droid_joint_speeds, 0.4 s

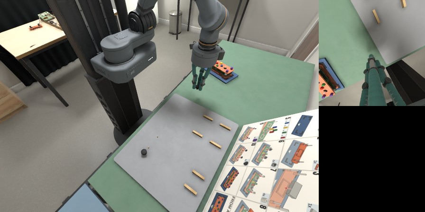R joints -80 83 27 113 -13 46 -27, 424 133 86, 0 -1 -100, 22 -98 1, 19. Torso joints 722. Base. Camera 605 -362 572, -41 47 -78, 79 61 -5

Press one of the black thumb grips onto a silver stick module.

[-0.07, -0.58, 0.16, -0.40, -0.08, 0.29, 0.57, 0.90, 0.000, 0.000, 0.000, 0.000]
